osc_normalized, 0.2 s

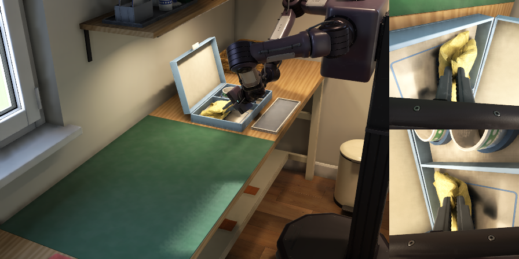R 530 -84 73, 73 -2 -68, -68 3 -73, 8. L 530 37 71, 71 -23 -66, 68 -2 73, 6. Base. Camera -210 1775 954, 41 -79 -46, -89 -45 -2

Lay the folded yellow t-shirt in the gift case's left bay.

[-0.070, -0.002, -0.033, -0.007, 0.024, 0.001, 0.86, -0.070, 0.001, -0.031, -0.010, 0.023, 0.001, 0.91, 0.000, 0.000, 0.000]
